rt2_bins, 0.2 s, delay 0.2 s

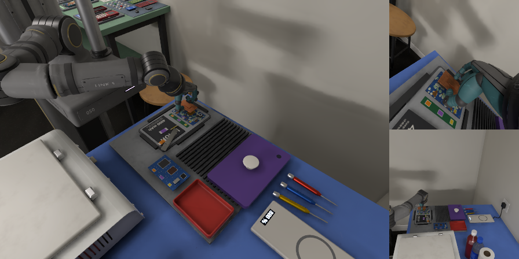R 403 167 30, 0 0 -100, 5 100 0, 17, tips 14 18 91, 14 59 92, 5 37 57. Base. Camera 807 -229 501, -48 51 -71, 75 67 -3

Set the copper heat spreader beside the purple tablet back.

0 149 125 130 128 128 128 246 128 128 128 128 128 128 128 128 128 128 128 128
